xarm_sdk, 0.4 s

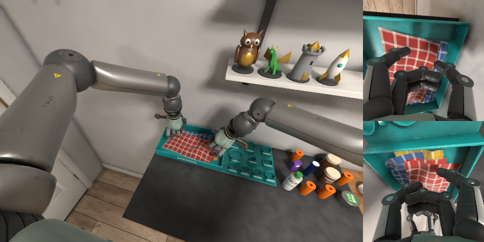R 605 25 71, 20 37 -91, -98 7 -19, 0, tips 0 -11 139, 23 33 146, 0 -20 106, -23 -21 107. L 640 214 58, 21 0 -98, 98 -1 21, 0, tips 0 29 142, 23 -33 147, 0 20 110, -23 20 110. Base. Camera 135 26 651, 69 22 -69, 31 -95 0
right.set_servo_cartesian([605.1, 24.6, 70.6, -168.4, 21.9, -89.8])
right.set_gripper_position(0)
right.move_thumb(0.0, -10.6, 139.4)
right.move_index(23.0, 32.6, 146.5)
right.move_middle(0.0, -20.3, 106.5)
right.move_ring(-23.0, -20.8, 106.7)
left.set_servo_cartesian([640.1, 214.1, 57.5, 168.1, -0.3, 89.7])
left.set_gripper_position(0)
left.move_thumb(0.0, 29.3, 142.4)
left.move_index(23.0, -32.7, 146.5)
left.move_middle(0.0, 19.9, 110.0)
left.move_ring(-23.0, 20.0, 109.9)
base.move(0.0, 0.0, 0.0)

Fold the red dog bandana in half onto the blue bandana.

right.set_servo_cartesian([606.0, 25.9, 64.5, -172.1, 22.2, -90.0])
right.move_thumb(0.0, -7.3, 137.1)
right.move_index(23.0, 32.2, 146.6)
right.move_middle(0.0, -20.7, 106.7)
right.move_ring(-23.0, -20.7, 106.6)
left.set_servo_cartesian([640.4, 214.7, 52.1, 168.1, -0.4, 89.7])
left.move_thumb(0.0, 28.3, 141.0)
left.move_index(23.0, -33.1, 146.5)
left.move_middle(0.0, 19.6, 110.1)
left.move_ring(-23.0, 19.8, 110.8)
base.move(0.1, 0.0, 0.0)
